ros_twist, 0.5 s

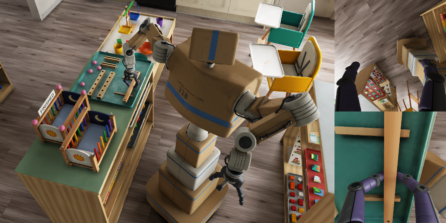R -24 -608 29, 0 0 -100, -49 87 0, 18, tips 0 -18 146, 0 16 146. L 324 373 376, 0 0 -100, 0 -100 0, 126, tips 0 75 146, 0 -74 147. Base. Camera 881 526 1439, -49 -43 -76, -69 72 4

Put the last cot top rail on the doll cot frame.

right_twist: {linear: {x: 0.003, y: 0.000, z: 0.056}, angular: {x: 0.00, y: 0.00, z: 0.00}}
right_gripper: {position: 0.003}
right_thumb: {thumb_x: 0.000, thumb_y: 0.000, thumb_z: 0.000}
right_index: {index_x: 0.000, index_y: 0.000, index_z: 0.000}
left_twist: {linear: {x: 0.000, y: 0.000, z: 0.000}, angular: {x: 0.00, y: 0.00, z: 0.00}}
left_gripper: {position: 0.126}
left_thumb: {thumb_x: 0.000, thumb_y: 0.000, thumb_z: 0.000}
left_index: {index_x: 0.000, index_y: 0.000, index_z: 0.000}
cmd_vel: {linear: {x: 0.000, y: 0.000}, angular: {z: 0.000}}
